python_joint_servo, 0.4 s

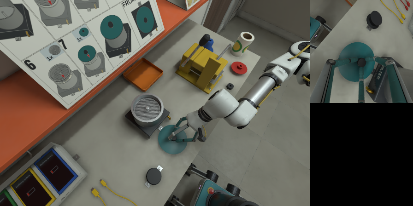R joints 81 63 -97 137 63 -56 82, 491 -99 32, 25 40 -88, 97 -8 23, 29, tips 0 -21 200, 19 11 200, -18 10 200. Torso joints 318. Camera 508 110 725, 20 -40 -89, -84 -53 5
arm.servo_j([1.407, 1.091, -1.685, 2.390, 1.092, -0.980, 1.423])
arm.gripper.move(0.029)
arm.move_thumb(0.000, -0.021, 0.200)
arm.move_index(0.019, 0.011, 0.200)
arm.move_middle(-0.018, 0.010, 0.200)
torso.move(0.318)

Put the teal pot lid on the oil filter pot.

arm.servo_j([1.443, 1.098, -1.660, 2.406, 1.147, -1.008, 1.418])
arm.gripper.move(0.011)
arm.move_thumb(0.000, -0.012, 0.197)
arm.move_index(0.008, 0.004, 0.197)
arm.move_middle(-0.010, 0.005, 0.197)
